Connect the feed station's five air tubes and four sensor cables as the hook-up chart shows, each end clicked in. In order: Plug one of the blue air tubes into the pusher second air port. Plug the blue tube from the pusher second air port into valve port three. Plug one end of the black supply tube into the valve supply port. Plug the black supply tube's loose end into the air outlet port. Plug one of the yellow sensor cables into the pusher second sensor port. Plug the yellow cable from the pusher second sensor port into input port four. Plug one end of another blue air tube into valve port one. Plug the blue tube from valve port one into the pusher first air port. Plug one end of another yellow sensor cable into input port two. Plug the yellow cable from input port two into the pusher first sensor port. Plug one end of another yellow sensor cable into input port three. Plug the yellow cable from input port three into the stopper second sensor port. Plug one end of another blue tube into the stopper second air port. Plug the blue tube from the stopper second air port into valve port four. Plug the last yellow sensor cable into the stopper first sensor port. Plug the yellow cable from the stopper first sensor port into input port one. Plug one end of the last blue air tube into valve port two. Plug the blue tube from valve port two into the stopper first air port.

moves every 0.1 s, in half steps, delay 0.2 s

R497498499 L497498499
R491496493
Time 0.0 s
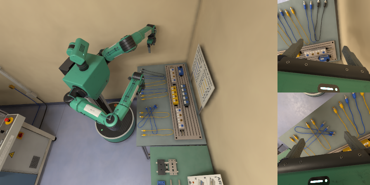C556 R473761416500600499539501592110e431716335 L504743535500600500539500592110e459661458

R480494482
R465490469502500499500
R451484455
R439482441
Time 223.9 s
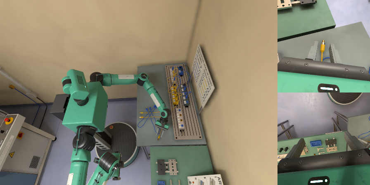C556 R443736270500600500500500600110e390719204 L507815338470571436410500543031e476755451

hold
L496498502
L496500502
L497508497
L495518493500498500500
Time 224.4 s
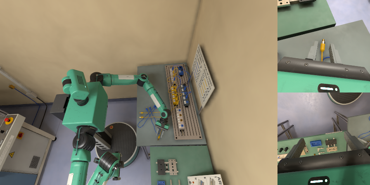C556 R443736270500600500500500600110e390719204 L507816338470571436410500544031e476757450

L493524494
L495524498500498500500
L497522499
L498518501
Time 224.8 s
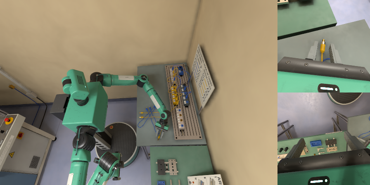C556 R443736270500600500500500600110e390719204 L507820337470571436410500543031e476759449

L499510503e500502496
Le503496497
L498498501
L496498502500500500468
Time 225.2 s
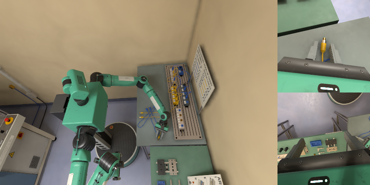C556 R443736270500600500500500600110e390719204 L507824336470571436409500542031e475760448

hold
hold
hold
hold
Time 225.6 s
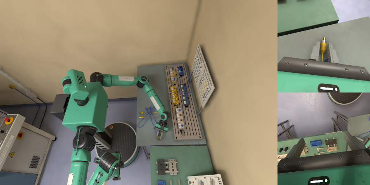C556 R443736270500600500500500600110e390719204 L506824336470571436409500542014e475760448

hold
L499482503
L501464502504502498500
L506448504508506494500
L510438504514512492500
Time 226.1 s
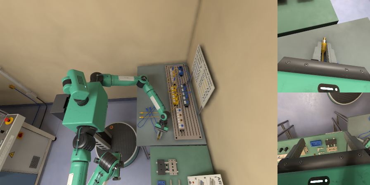C556 R443736270500600500500500600110e390719204 L507822336470571436409500542013e475760448

L516438507521516489500
L518444508526520485500
L519452509526522485500e523430456
L521454509525522483500e520432453
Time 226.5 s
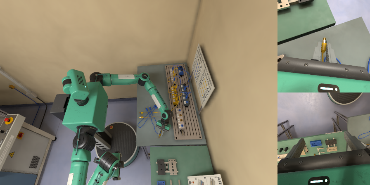C556 R443736270500600500500500600110e390719204 L510809337470582451415500553013e481746444

L523456508527520480500e514438455
L521458509526522479500e511442454
L524466510524522479500e509446453
L526472511524522479500
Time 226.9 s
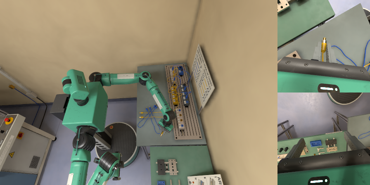C556 R443736270500600500500500600110e390718204 L515800339476593472424500566013e484732435

L529480512523520477500
L531482511521520476500
L531486511520522475500
L531488513520522475500
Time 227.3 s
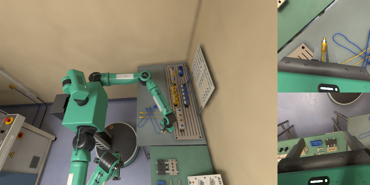C556 R443736270500600500500500600110e390718204 L521796340487599489434500575013e485724428

L531488513519522473500
L533488512517522473500
L532488510515522472500
L531488511515520472500e497472482
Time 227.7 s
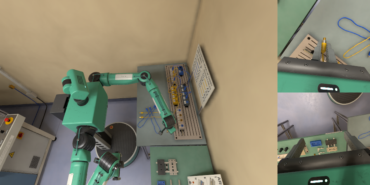C556 R443736270500600500500500600110e390718204 L528794342505600503447500585013e485718423

L531488511515520472500
L531488511514522471500
L531490513511522469500
L532488515509522470500
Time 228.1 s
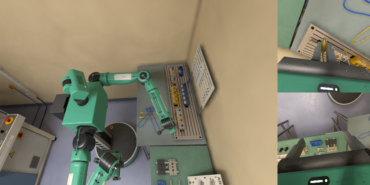C556 R443736270500600500500500600110e390718204 L535792344526596512461499592013e484712420

L534490519507522471500
L537494528507522471500e498482512
L545502551507520471500
L551512572506518472500
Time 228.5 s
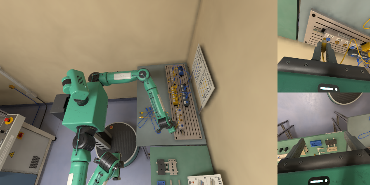C556 R443736270500600500500500600110e390718204 L542790347549587512476500597013e484708421

L552520584503518475500
L548528584502516480500e500512558
L537534569500510485500e501526545
L524540548500508489500e502552542
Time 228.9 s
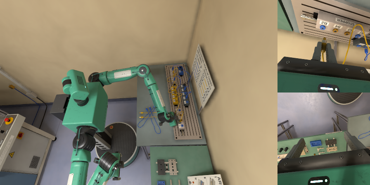C556 R443736270500600500500500600110e391719204 L554793362566575507490500599013e484707431

L514536529500504494500e502556532
L507526517500502496500e501534513
L501514508
hold
